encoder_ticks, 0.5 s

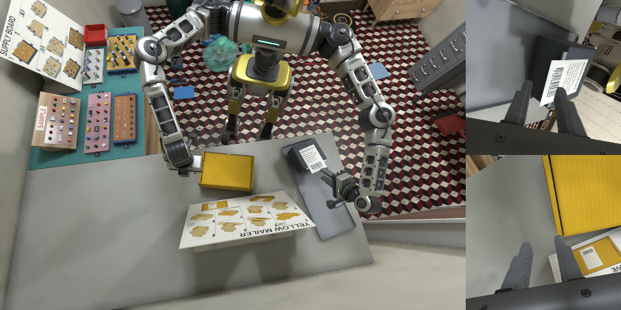R joints 105 24 -122 66 114 -72 26, 562 -181 162, 0 0 -100, -15 99 0, 30. L joints 76 42 -95 40 120 -110 125, 434 350 99, -56 -43 -71, -56 -43 71, 31. Torso joints 475. Base. Camera 722 1 935, -32 -5 -95, -23 97 3
3238,2316,659,2797,3344,1224,2344,30,2915,2526,962,2498,3416,794,3475,31,475,0,0,2048

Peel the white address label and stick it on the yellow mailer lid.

3238,2315,659,2797,3344,1224,2344,30,2894,2597,972,2662,3425,857,3549,31,475,0,0,2048
